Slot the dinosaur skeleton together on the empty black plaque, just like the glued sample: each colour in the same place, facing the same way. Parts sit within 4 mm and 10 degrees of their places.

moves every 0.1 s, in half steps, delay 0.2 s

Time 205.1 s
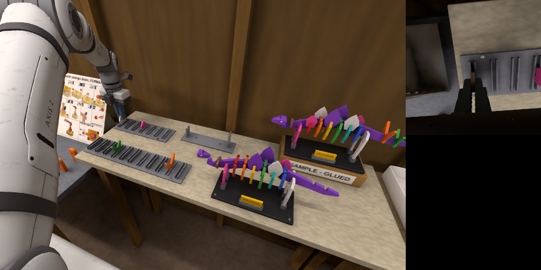C537 R414612426499600500593501462004e434512344

R500476500
R501452498
R510434492500504500500
R522432483500508500500
R547446468500518500500
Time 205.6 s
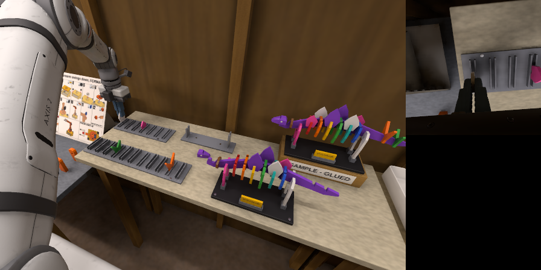C537 R414605426499600501592501462004e435507342

R566464452500526500500
R580476442500530500500
R587480439498532499500
R588482437498534499500
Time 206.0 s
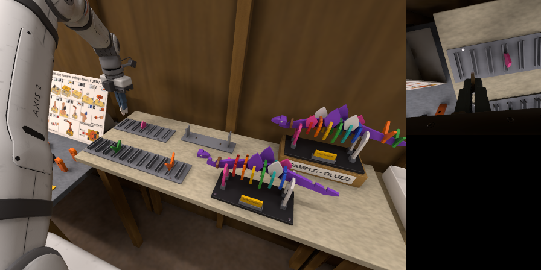C537 R426595418499600501586501449004e442493334

R588484437498534499500
R588484437500534500500
R587482439500534500500
R585482438498534499500
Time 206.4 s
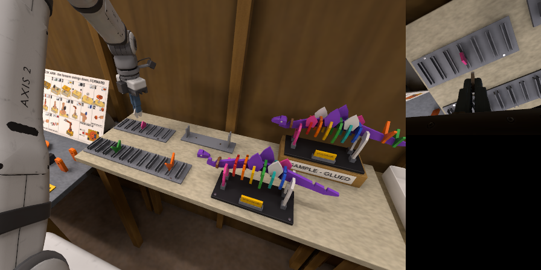C537 R445591405499600501570501429004e451482324

R586482436498534499500
R588482437500534500500
R588482437500534500500
R587484439498534499500
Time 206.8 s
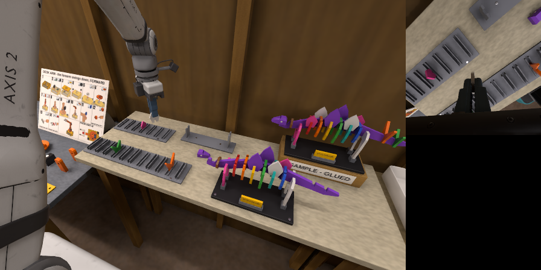C537 R463588391499600501550501413004e460473314

R587484439498534499500
R587484439498534499500
R588482437498532499500
R587482439498532499500
